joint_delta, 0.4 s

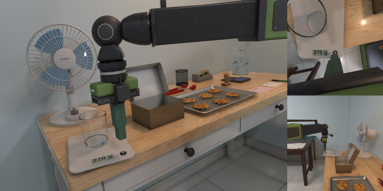R joints -57 199 0 -90 57, 442 603 77, 0 0 -100, 0 -100 0, 0. Torso joints 633. Camera -15 811 308, 82 -52 -26, -55 -83 -9

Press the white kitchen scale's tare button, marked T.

R500500500500500501 T473
